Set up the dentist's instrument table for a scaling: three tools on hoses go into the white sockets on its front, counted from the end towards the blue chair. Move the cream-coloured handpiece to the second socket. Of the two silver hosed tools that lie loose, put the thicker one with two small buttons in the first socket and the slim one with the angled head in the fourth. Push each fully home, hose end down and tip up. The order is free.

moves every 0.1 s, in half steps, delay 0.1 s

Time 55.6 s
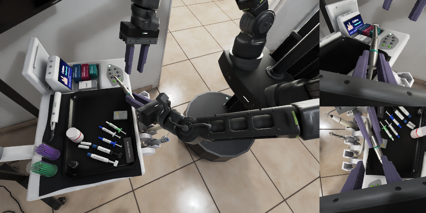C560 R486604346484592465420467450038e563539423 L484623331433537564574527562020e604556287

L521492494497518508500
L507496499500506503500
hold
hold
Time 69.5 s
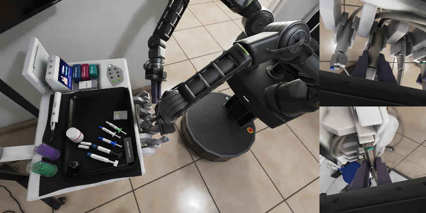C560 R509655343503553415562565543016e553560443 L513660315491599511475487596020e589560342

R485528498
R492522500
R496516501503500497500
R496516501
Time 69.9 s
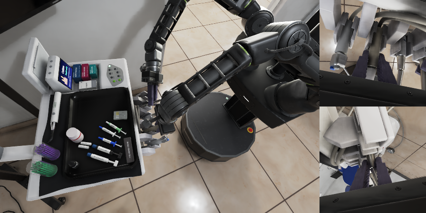C560 R506658343503553415562566543016e550564441 L513660315491599511475487596020e589560342

hold
hold
hold
hold
hold
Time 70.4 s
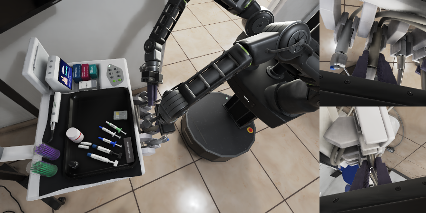C560 R506658343503552415561566543016e550565441 L513660315491599511475487596020e589560342

hold
R501512501506504497516 L503500500500498497511
R506508503 L504500499
L504500499500500497500
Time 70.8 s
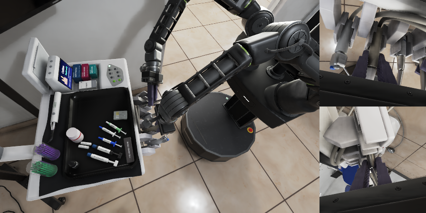C560 R506658343502553415562566543016e550564441 L513660316491599511475487596020e589560342

hold
R504504502503500497500
hold
hold
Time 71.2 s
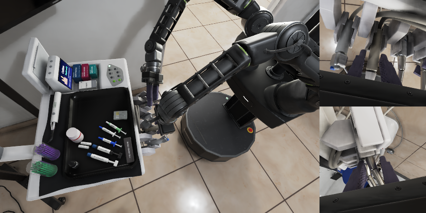C560 R506659343503554416563565543032e550564441 L513660315492599511475487596031e589560342

hold
hold
hold
R506496500498500513500 L506498500
R508492503497502527500 L510496502
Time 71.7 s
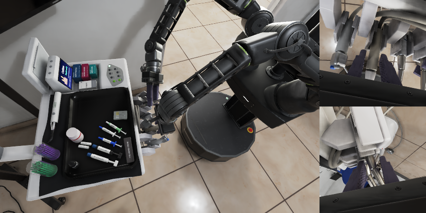C560 R506659343502554416562565544032e550564441 L513660316492599511475487596031e589560342

R508490503496502531500 L511492503500500503500
R508492503497502530500 L510494502
R506496500499502517500
R503498500500500506500
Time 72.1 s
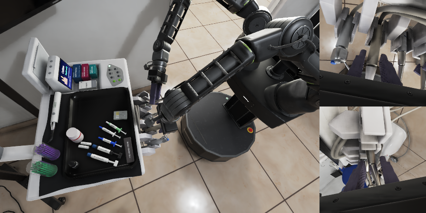C560 R508658344490551415547578541032e553566451 L515659316491599511475487596031e590558344

L501498499
R503498500500500500474 L503498500500502500476
hold
R501498499
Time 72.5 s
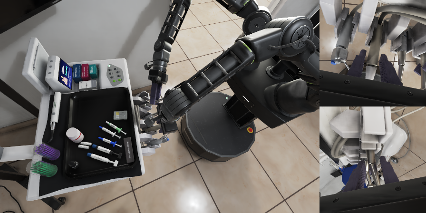C560 R508658344489551415546578541032e554566452 L515659316492599511476487596031e590558344

hold
hold
hold
hold
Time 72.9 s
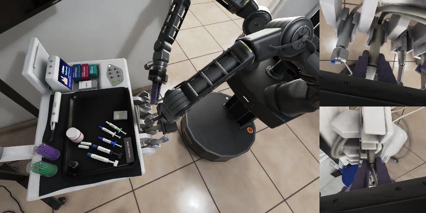C560 R508658344489551415547578541016e553566452 L515659316492599511475487596020e590558344

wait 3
R499502499500500500500 L499502499
R493504498 L493504498501500499500
R490506498500500497500 L490506498
R487510498 L490508498501500499500
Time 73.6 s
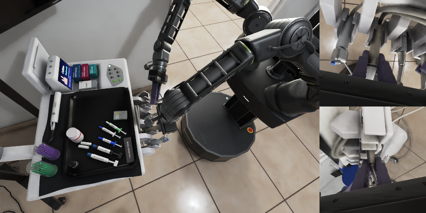C560 R507658344490551415547578541015e553566452 L515659316492599511475487596020e589559343

R487510498
hold
hold
hold
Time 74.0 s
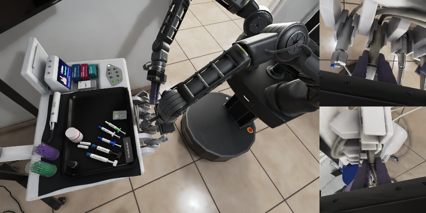C560 R507658344491551414548578541015e553567450 L513660316493599512475487596020e588561342

hold
hold
hold
hold
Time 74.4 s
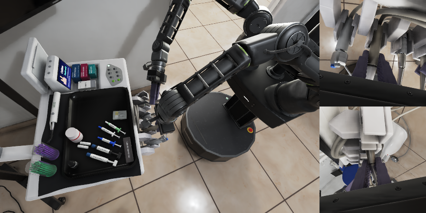C560 R507658344491551414548578541015e552567450 L513660316493599512475486596020e588561342

hold
hold
R496508498501502501517 L501504499500500500511
R497506500
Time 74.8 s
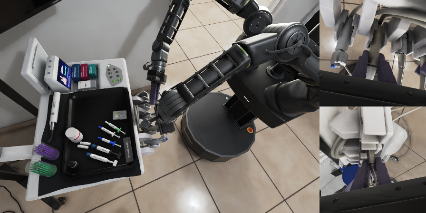C560 R507658344491551414547578541015e552567450 L513660316493599512475486596020e588561342

hold
R500502497 L501502499
hold
hold
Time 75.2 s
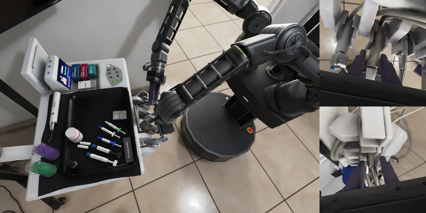C560 R506659344490551415548578541032e552567451 L513661316493599512475486596031e588561342

hold
hold
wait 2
R505488517 L504476496
R507474537 L505452493
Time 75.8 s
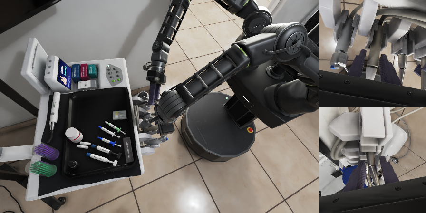C560 R506658344490551415548578541032e553567451 L513660316493599512475487596031e588561342

R510462556 L507428490
R511456568 L509412489
R511446571 L509402489
R510438567 L506400489
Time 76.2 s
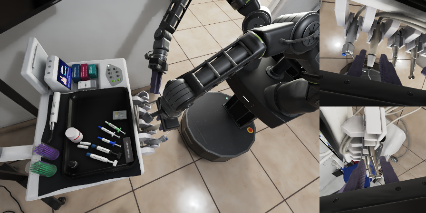C560 R508650358489551415548578541032e560558456 L514643314493599512475486596031e592554342

R509430560 L505400490e518470484
R509430551 L507408493e515474484
R507454529 L506444495e506488489
R502484509 L503482497e500498494
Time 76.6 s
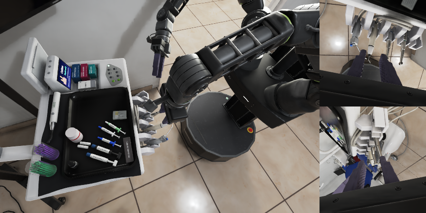C560 R509636370489551415547578541032e571545458 L515623312492599512475487596031e596547340

hold
hold
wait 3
L501500501
hold
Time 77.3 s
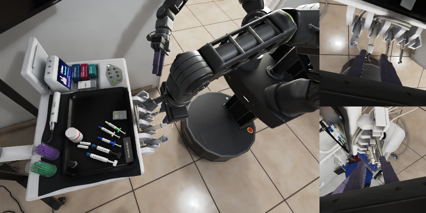C560 R509635370490551415548578541032e572544458 L515622312493599512475487596031e597546339

hold
hold
hold
hold
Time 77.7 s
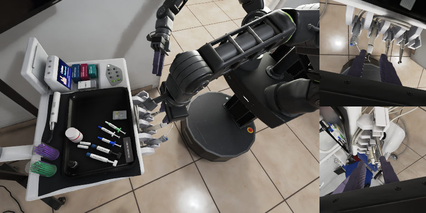C560 R509635370490551415548578541032e572544458 L515622312493599512475487596031e597546339

hold
hold
hold
hold
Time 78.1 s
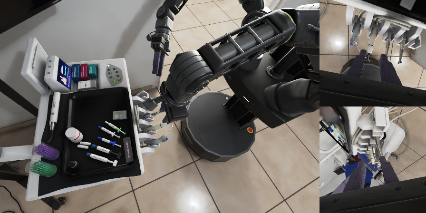C560 R509635370490551415548578541032e572544458 L515622312493599512475487596031e597546339

done
